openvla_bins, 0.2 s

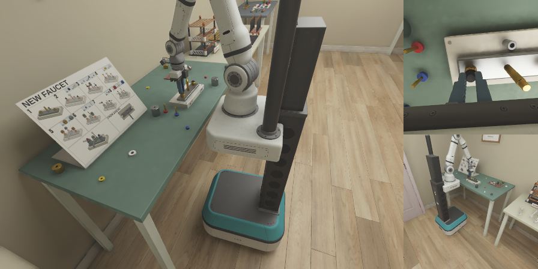R -107 -235 1094, 8 76 64, 38 -62 69, 15. Base. Camera 1457, -8 -76 -64

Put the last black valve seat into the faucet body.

129 132 131 128 128 128 26 128 128 128
